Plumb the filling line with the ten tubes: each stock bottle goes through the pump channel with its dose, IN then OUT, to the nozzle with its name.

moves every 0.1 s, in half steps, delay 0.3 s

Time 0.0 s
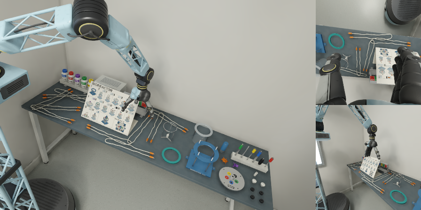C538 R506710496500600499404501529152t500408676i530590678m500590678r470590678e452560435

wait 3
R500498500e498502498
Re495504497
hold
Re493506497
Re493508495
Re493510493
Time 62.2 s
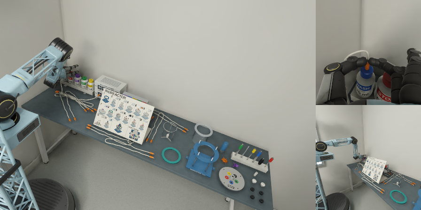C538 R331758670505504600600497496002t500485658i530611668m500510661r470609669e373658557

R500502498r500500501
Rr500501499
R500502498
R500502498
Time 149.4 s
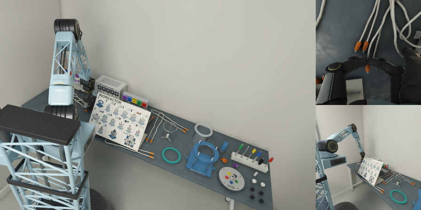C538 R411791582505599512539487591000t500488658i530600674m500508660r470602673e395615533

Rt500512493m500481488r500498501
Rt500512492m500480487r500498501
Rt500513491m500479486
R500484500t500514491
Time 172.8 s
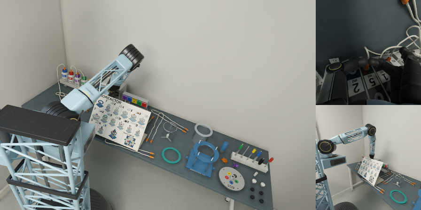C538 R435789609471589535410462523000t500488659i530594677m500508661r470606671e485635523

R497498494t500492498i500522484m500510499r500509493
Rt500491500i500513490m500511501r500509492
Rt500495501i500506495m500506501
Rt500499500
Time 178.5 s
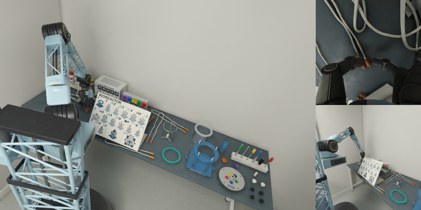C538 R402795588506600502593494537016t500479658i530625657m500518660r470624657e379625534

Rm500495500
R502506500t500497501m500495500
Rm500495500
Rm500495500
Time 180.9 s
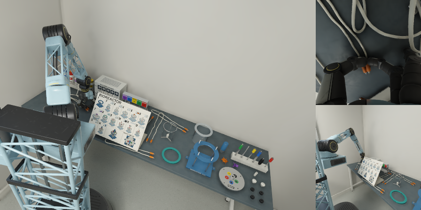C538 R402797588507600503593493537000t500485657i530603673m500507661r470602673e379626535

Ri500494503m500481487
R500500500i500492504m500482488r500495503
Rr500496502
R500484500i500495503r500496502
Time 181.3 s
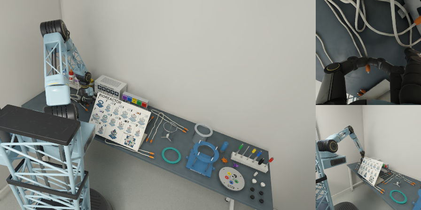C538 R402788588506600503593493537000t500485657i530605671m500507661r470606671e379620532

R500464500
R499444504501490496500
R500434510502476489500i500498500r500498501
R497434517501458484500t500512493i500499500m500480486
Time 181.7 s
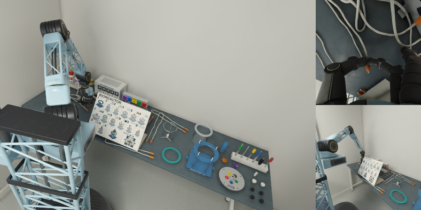C538 R402788588506600502593494537000t500486658i530597675m500507661r470600674e379619531

R494440523500444478500m500479486
R492446526498436474500t500515491m500476482
R492446528496434472500t500516490m500474480r500499500
R494452527493436469500t500517489i500501500m500473479
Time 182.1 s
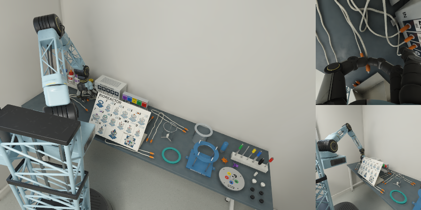C538 R402776590510599505587489548000t500486658i530595676m500507661r470598675e374611524

R494464527493438469500i500502499r500501499
R492474526489438467500t500518489i500504498m500472478r500503498
R494478525486438466500t500518488m500471477r500504498
R496476527484440464500m500470476
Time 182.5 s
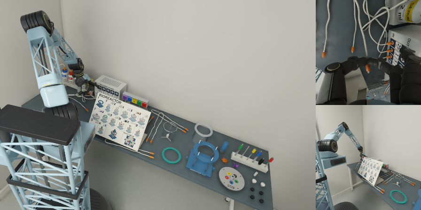C538 R401763596527596512547476585000t500486658i530595676m500507661r470596676e363608516

R494472527482442464500t500519487i500502499
R494466527480444465500m500469475
R494462525478446463500
R494460527475448461500t500520486i500499500m500468473r500499500
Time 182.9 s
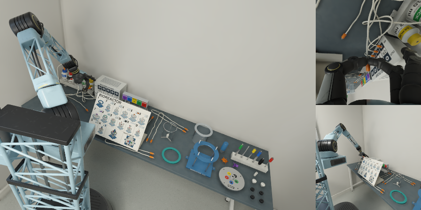C538 R400757602542589519498480598000t500486658i530599674m500507662r470599674e353612512

R492462526473448460500
R494462527471450458500i500498501m500467472r500498501
R496462525469452458500
R496466527467456459500t500521485m500466471r500498501e473526494
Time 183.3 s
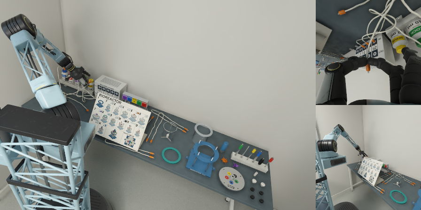C538 R399750607554580524460499592000t500486658i530600674m500507662r470600674e345615509

R496472527465456457500t500522484i500498501m500465469e473532498
R492478528464458455500e478534504
R494482525462462455500i500498501r500498501e483534507
R496488527460464456500
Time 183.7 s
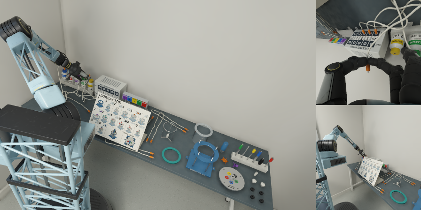C538 R398741614568567530434539564000t500486658i530598675m500507662r470598675e341618507

R496490527458466454500
R496498527458468452500t500523483i500499501m500464468
R496506527458470452500
R496512527456474452500
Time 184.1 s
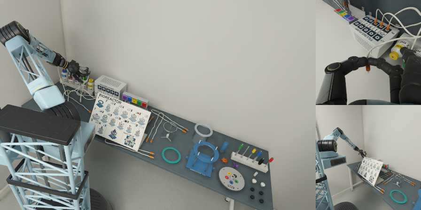C538 R397736620578552534438574528000t500486658i530596675m500507662r470596676e337625508

R496512527454476453500
R496510527452480453500
R496510527452482451500
R496508527452484451500
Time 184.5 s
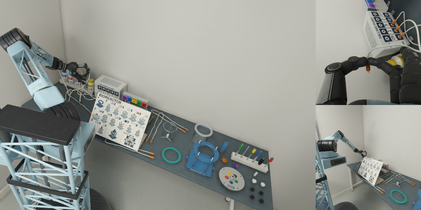C538 R396736626586535538466593489000t500487658i530595676m500507662r470595676e335636513

R498504527452488451500
R498494527452490451500
R498488527450492451500
R496494527450496451500
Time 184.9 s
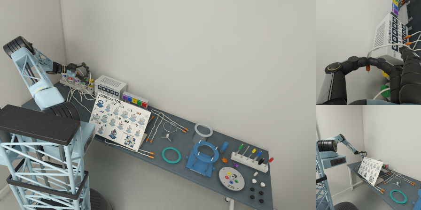C538 R395738631590521539499590456000t500487658i530595676m500507662r470595676e335649518

R496506527449500449500
R499524529449502449500
R499532529452504451500
R502544524459506458500
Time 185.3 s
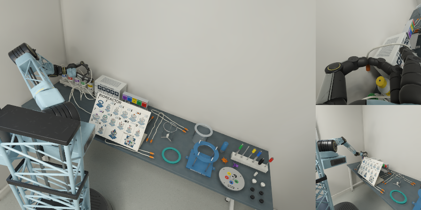C538 R394736638592501540532558425000t500487658i530595677m500507662r470595676e336661522

R507554519469504469500
R512556514483502481500
R511548508
R509532503
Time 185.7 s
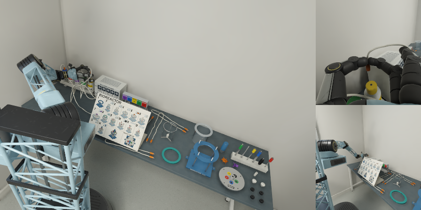C538 R393741643591485540542519411000t500487658i530594677m500507662r470595676e341680527

R504514501
R500502500498498500500
hold
hold
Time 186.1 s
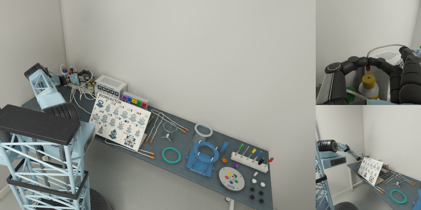C538 R395752646589479539541504409000t500487658i530594677m500507662r470595676e345693530

R497498494501500506500t500520486i500499500m500467473r500499501
R490498489504498512500t500517489m500471478
R486496488504498513500t500516490m500474481
R488498488502500512500t500515491i500501499m500476483
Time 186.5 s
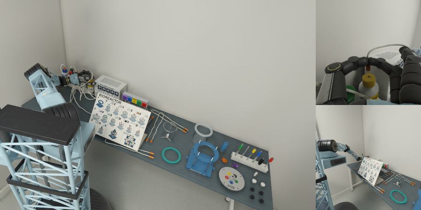C538 R395752646589479540542503409000t500487658i530594677m500507662r470595676e345693530

R499502494501500508500t500514491m500477483
R506506501t500513492m500478485
R511510504t500512492m500479485
R511510506m500479486
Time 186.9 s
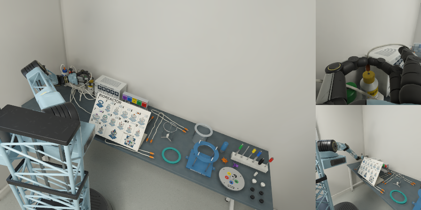C538 R393752643590486540542509410000t500487659i530592677m500507662r470594677e342687528

R511508504m500480486
R506508501t500512493
R502508500
R500508498t500510494m500482489
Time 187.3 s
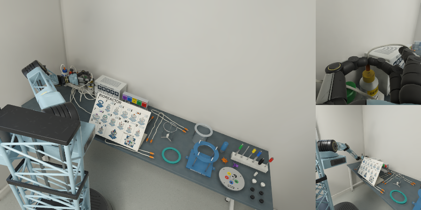C538 R394754644591487540542510410000t500486659i530593677m500507662r470594677e343688529

R500510498498500500500t500511493m500481487
R500512498m500480487
hold
hold
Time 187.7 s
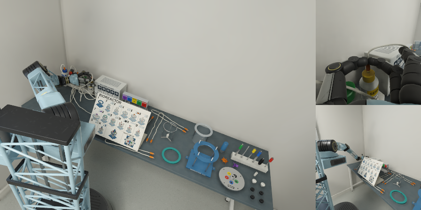C538 R395755644591487540542510410000t500487659i530593677m500507663r470594677e344690529

hold
R502514498496500501500t500517488i500504498m500473479r500503498
R502520498492500499500t500523482m500464468
R502526498488500500500t500524482i500503499m500464467r500501499
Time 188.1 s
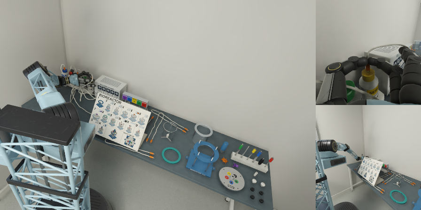C538 R395756644591487540542510410000t500486659i530593677m500507663r470594677e344690529

R499530496488498500500i500501500m500464467
R499528496t500525481i500500501
R499530496494500501500r500499501
hold
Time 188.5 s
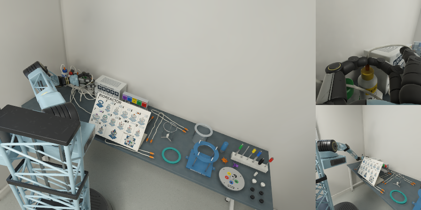C538 R395757644591489541542506409000t500486660i530596675m500506662r470596675e344690529

R501532496
hold
hold
R500516498498500500500t500523483i500503498m500468471r500502499
R500500500t500512490i500514492m500483484r500514492
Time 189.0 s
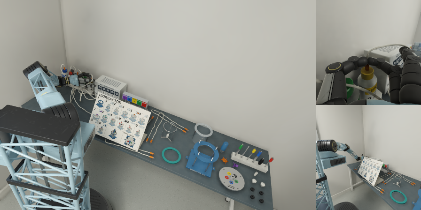C538 R395757644590489541542505409000t500486660i530595677m500506662r470595676e344690529

R498496500498500500500t500499497i500520489m500504495r500522487
R498494498t500494499i500526483m500512498
Rt500492499i500524482m500512499r500516489
Rt500492500i500518484m500511500r500511491
Rt500494499i500514486
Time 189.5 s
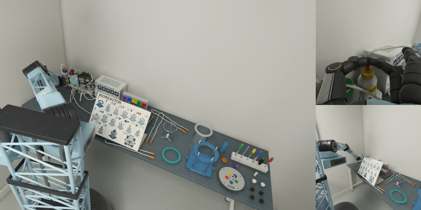C538 R395757644590489541542505409000t500487660i530600674m500506662r470602673e344689529

Ri500510490
Ri500509490m500499501
Rm500497501
Rt500499501i500505494
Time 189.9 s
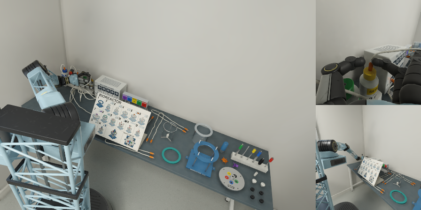C538 R395757644590489541542505409018t500479658i530625657m500520659r470623658e343688529

Rt500500501i500505494m500497500
R487500494500500502500t500501501i500505494
R468498487501498504500t500502501m500497499
R449492484503498518500i500505494m500497499
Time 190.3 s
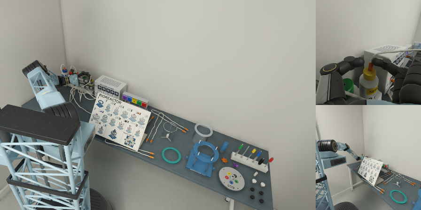C538 R395757644591489541542505409019t500477657i530628654m500520661r470625657e343688529

R439484486503500534500t500502500i500505494m500499499
R442472489505500546500e481396483
R454468493504500552500i500506492m500501500e489380482
R465464494503500554500i500509489
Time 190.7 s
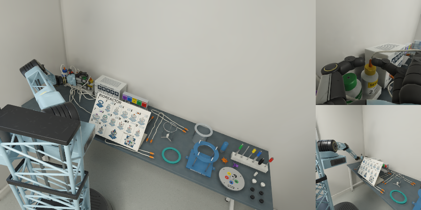C538 R389756642591494542542508410015t500479658i530626656m500517660r470625657e340685527

R469462495503502556500i500511487
R471460495503502556500i500513484
R475456494503502554500i500515483
R481452493503504554500i500516481
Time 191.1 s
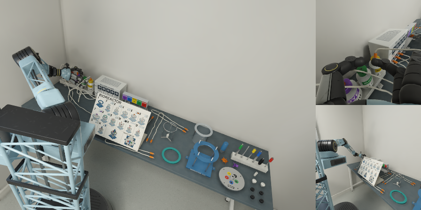C538 R378751641587524544538526411014t500480658i530622659m500517660r470625657e338661524

R487448492500504553500i500517479
R490444491501504555500i500517479
R490442491501506559500i500515481
R498448488504514560500i500511485
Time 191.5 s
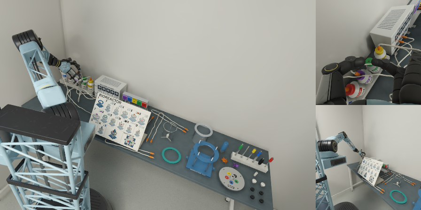C538 R374744641573550546527540413014t500480658i530622659m500518660r470625657e347634522

R514472475509530555500i500509487
R526498461512546549500i500508488
R528516449513558540500i500510486
R532520448512562537500i500504494
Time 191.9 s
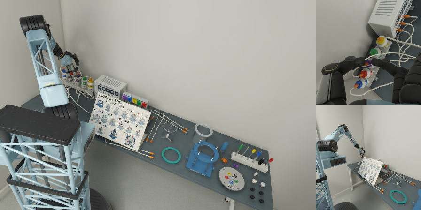C538 R370734640548574548507551414014t500480658i530631651m500518660r470625657e363611518

R536524450512562535500i500494506
R539526451511562533500i500491509
R536526450511564531500i500494506
R532524450513564528500i500499501e492492489
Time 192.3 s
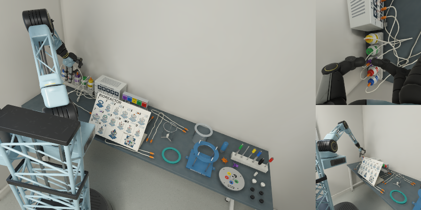C538 R376735630536583542455555429014t500480658i530634647m500518660r470625657e368603515

R532522450512564526500e492492489
R532522450512564526500i500504496e497492492
R535524452510564525500e501494494
R535524452510564525500e501496496
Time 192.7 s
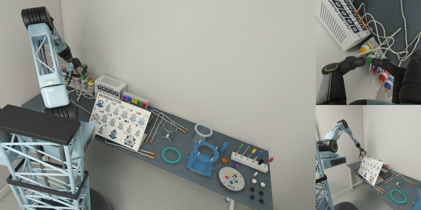C538 R383740621534588535421546460014t500480658i530622659m500518660r470625657e368600512

R534524450510564523500
R534524450509566521500i500503497
R535524452509566519500
R532524450509566519500i500503497
